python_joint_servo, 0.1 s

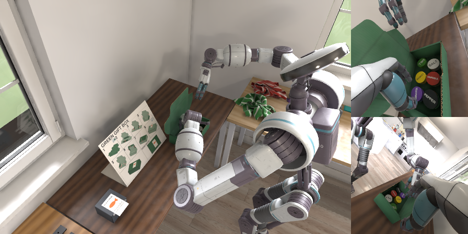R joints 90 53 -79 89 129 -70 -92, 679 -191 213, 9 28 -96, -40 89 22, 80, tips 21 8 153, 30 108 155, 6 108 155. L joints 52 35 -51 116 31 -72 13, 632 43 83, 13 12 -98, -73 68 -1, 51, tips 22 -20 153, 30 -91 155, 6 -91 154. Torso joints 516. Base. Camera -60 1040 1361, 44 -57 -69, -79 -62 1
right.servo_j([1.567, 0.929, -1.371, 1.559, 2.248, -1.229, -1.609])
right.gripper.move(0.080)
right.move_thumb(0.021, 0.008, 0.153)
right.move_index(0.030, 0.108, 0.155)
right.move_middle(0.006, 0.108, 0.155)
left.servo_j([0.905, 0.620, -0.892, 2.031, 0.547, -1.259, 0.229])
left.gripper.move(0.051)
left.move_thumb(0.022, -0.020, 0.153)
left.move_index(0.030, -0.091, 0.155)
left.move_middle(0.006, -0.091, 0.154)
torso.move(0.516)
base.move(0.000, 0.000, 0.000)

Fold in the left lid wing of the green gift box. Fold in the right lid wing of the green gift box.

right.servo_j([1.571, 0.841, -1.347, 1.377, 2.286, -1.418, -1.775])
right.move_index(0.030, 0.109, 0.155)
right.move_middle(0.006, 0.107, 0.155)
left.servo_j([0.942, 0.668, -0.865, 2.101, 0.668, -1.270, 0.157])
left.gripper.move(0.064)
left.move_thumb(0.022, -0.013, 0.153)
left.move_index(0.030, -0.100, 0.155)
left.move_middle(0.006, -0.100, 0.154)
